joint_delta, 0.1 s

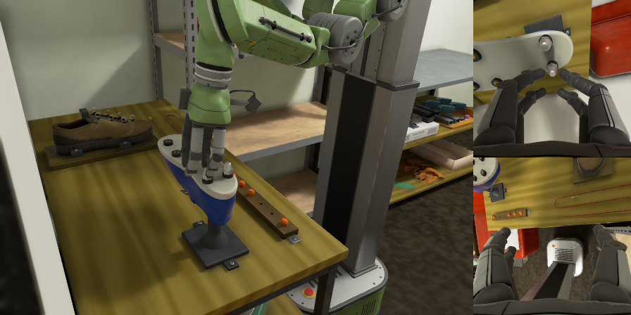R joints 15 -35 31 137 144 150 -148, 344 -163 268, 37 32 -87, 0 -94 -34, 126, tips 18 -74 147, 18 74 147, -18 74 147, -18 -74 147. L joints 15 28 24 57 141 124 20, 643 324 206, 17 -4 -98, 23 97 0, 21, tips 19 18 147, 18 -19 147, -18 -17 146, -18 17 146. Torso joints 826. Base. Camera 872 879 538, -43 -77 -47, -88 47 2

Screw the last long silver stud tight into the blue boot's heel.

L487499480532458495775499t500500500i500501500m500499500r500501500 B500500500
